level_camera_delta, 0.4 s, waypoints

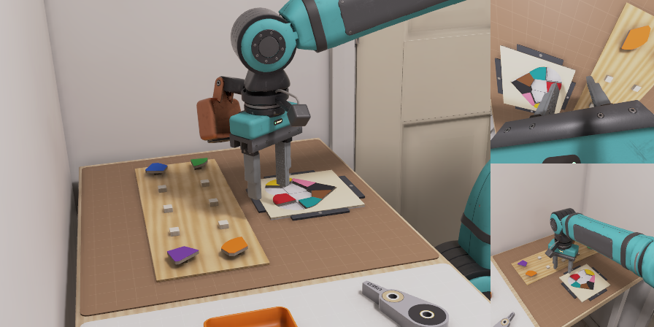R 18 402 942, 1 100 1, -71 1 -71, 53. Camera 457, -2 36 93, 100 5 0

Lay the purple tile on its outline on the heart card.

R377509361499538500500
